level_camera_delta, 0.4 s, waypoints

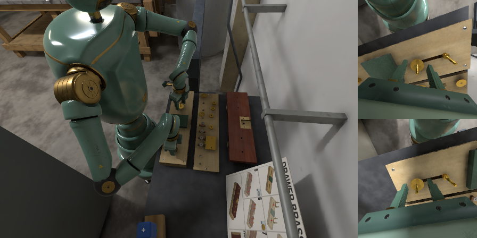R -68 745 355, 0 100 0, 15 0 99, 50. L -33 746 623, 0 100 0, 62 0 79, 50. Base. Camera 811, -5 82 57, 100 6 0

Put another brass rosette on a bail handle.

R529452542500472500500 L502440542500500500500 B500500500
